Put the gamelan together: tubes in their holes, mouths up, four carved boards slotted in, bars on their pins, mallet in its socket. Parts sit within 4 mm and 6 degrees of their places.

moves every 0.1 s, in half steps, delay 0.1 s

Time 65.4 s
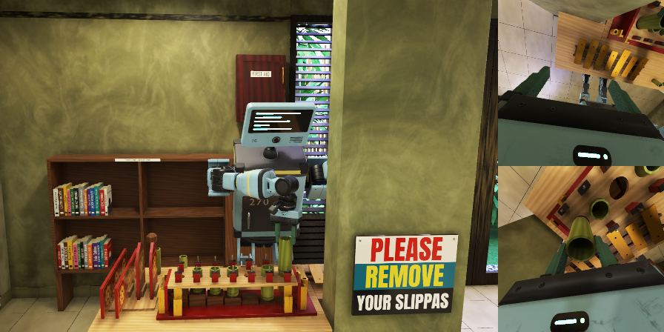C510 R538641641500600501410500545051e477591687 L600581687499600499400499493110e649563734

R500504500
R500510500
R500518500
R499520498
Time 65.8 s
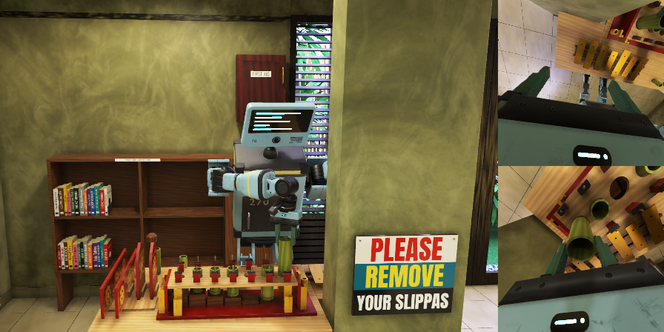C510 R538643641500600501410500544051e477592687 L600581687499600499400499493110e649563734

R499518498
R500514500
hold
hold
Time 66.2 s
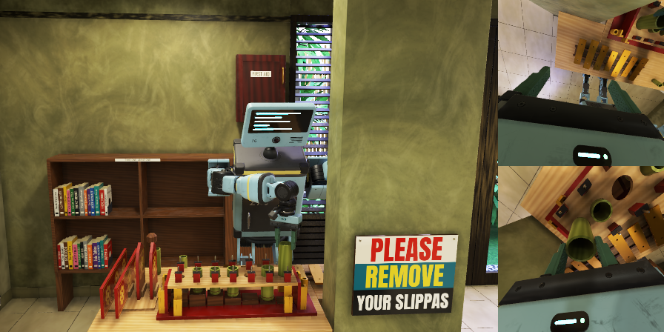C510 R538646641500600501410500544051e477594687 L600581687499600499400499493110e649563734

hold
R500526500
R500554500
R498576501
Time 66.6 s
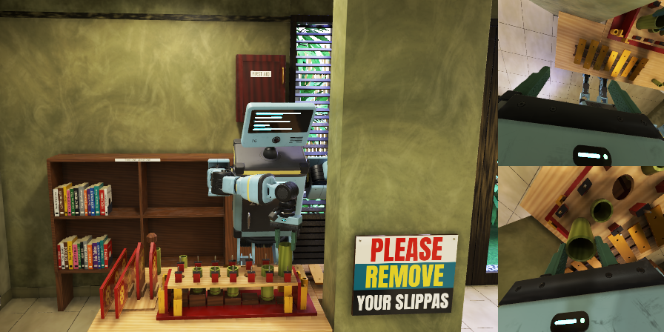C510 R538650641500600501410500545051e476597687 L600581687499600499400499493110e649563734

R500580500
R500576500500498500500
R501562502500498500510
R500536500500500500507
